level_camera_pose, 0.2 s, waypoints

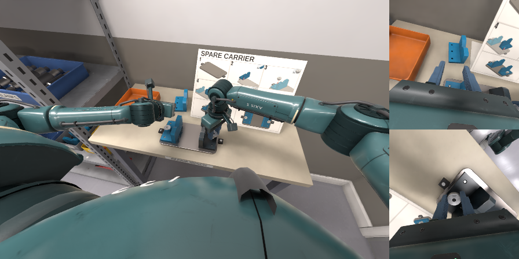R 80 469 353, 1 100 -1, -76 0 -65, 29. L -113 400 454, 16 56 81, 98 1 -20, 43. Base. Head 18 51. Camera 516, 0 78 63, 100 0 0
R520617338501600499424500435029 L472600363516556581598501480043 B500500500 E500500

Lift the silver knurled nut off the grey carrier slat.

R520616338501600499423500436000
